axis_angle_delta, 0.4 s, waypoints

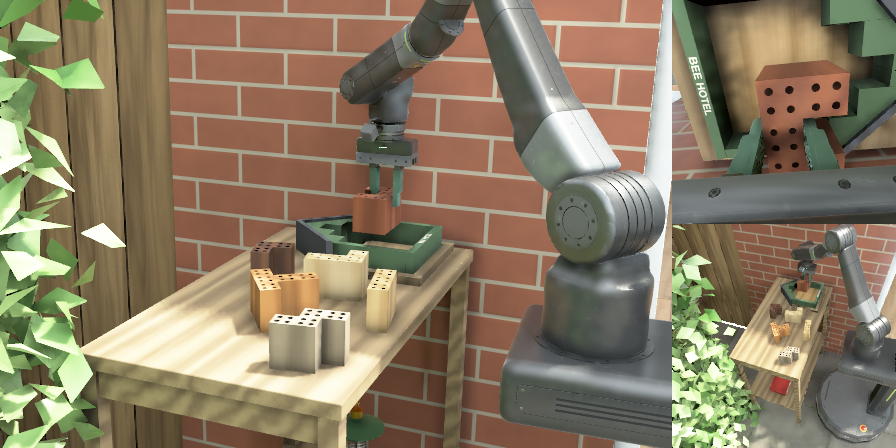R 483 -393 115, 0 0 -100, 100 -4 0, 32. Base. Camera 30 1202 525, 32 -91 -27, -94 -33 1

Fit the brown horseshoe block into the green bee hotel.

position: 0.2 -0.2 -3.1; rotation: -0.13 -0.98 0.14 0.1; gripper: 0.0
base: 0.0 0.0 0.0
